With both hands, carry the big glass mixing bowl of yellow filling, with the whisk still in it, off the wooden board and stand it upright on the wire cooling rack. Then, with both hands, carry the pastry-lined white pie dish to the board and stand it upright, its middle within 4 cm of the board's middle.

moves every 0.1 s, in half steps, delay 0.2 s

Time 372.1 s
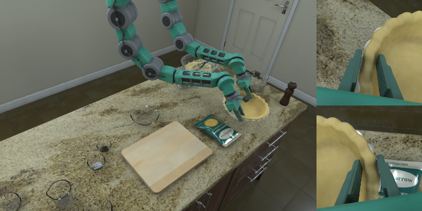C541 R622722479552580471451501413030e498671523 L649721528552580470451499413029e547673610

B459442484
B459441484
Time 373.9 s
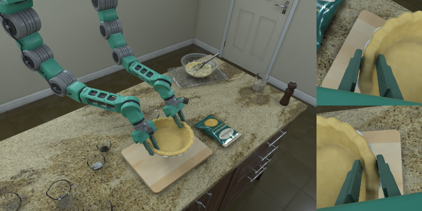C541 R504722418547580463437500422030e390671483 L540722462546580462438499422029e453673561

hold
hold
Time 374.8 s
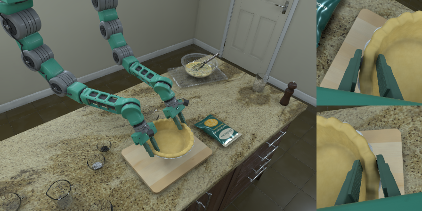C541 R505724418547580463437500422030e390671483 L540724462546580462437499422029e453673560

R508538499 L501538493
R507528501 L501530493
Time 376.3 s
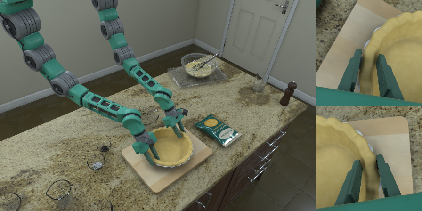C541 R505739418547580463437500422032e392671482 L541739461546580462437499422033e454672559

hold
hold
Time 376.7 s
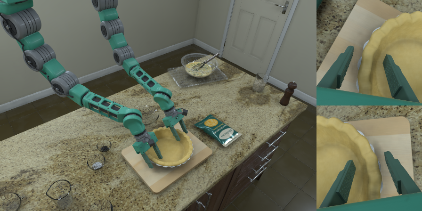C541 R506739418547580462437500422060e393671482 L541739461546580462437499422060e454672558

R488478508 L487480510
R474456520 L475458521
R459434534 L459434531
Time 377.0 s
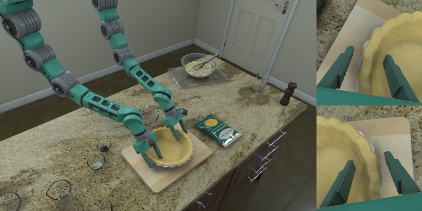C541 R506739418547580462437500422060e392671482 L541739461546580462437500422060e454672559

R450422539 L453420539
R450416539 L450414539
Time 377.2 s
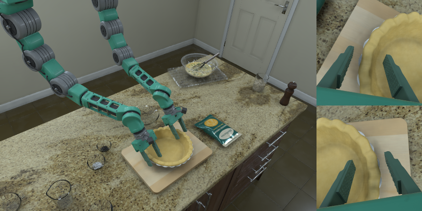C541 R504735419547580462437500422060e390673483 L539735462547580462437500422060e452674561

R454418537 L453418539
R459428534 L459428534
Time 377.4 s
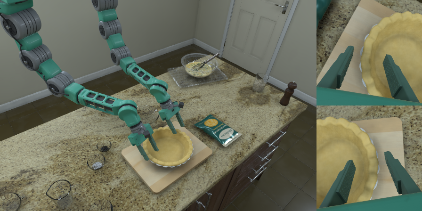C541 R499728423547580462437500422060e384675487 L534728466547580462437500422060e448676566

R466438529 L464438528
R478464518 L478462518
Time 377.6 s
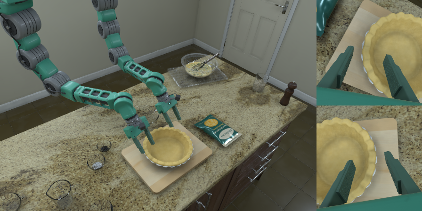C541 R495720427547580462437500422060e379676489 L530720470547580462437500422060e444678570

hold
hold
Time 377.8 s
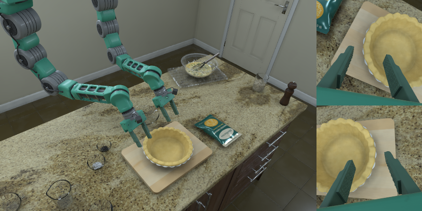C541 R491714430547580462437500422060e376676491 L526714472547580462437500422060e442679573

R501498498
hold
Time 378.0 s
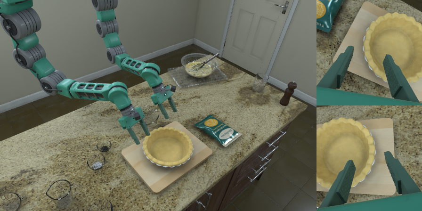C541 R490712431547580462437500422060e375677491 L525712474546580462437500422060e441679574

hold
hold
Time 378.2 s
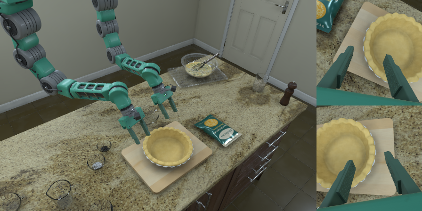C541 R490712431547580462437500422060e375676491 L525712473547580462437500422060e441679573

hold
hold
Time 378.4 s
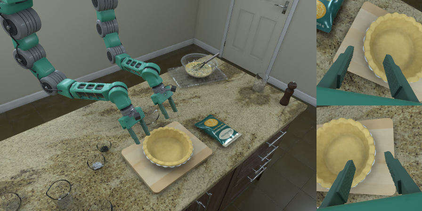C541 R490712431547580462437500422060e375676491 L525712473546580462437500422060e441679573

hold
hold
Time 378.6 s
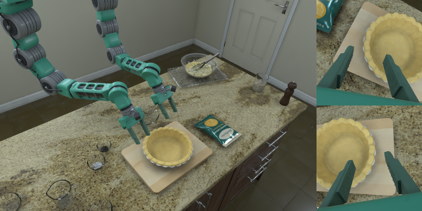C541 R490712431547580462437500422060e375676491 L525712473546580462437500422060e441679573

hold
hold
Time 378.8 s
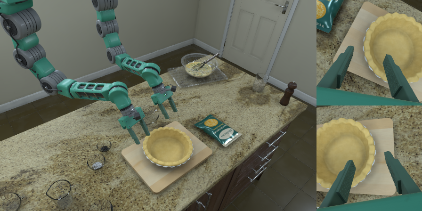C541 R490712431547580462437500422060e375676491 L525712473546580462437500422060e441679573

done
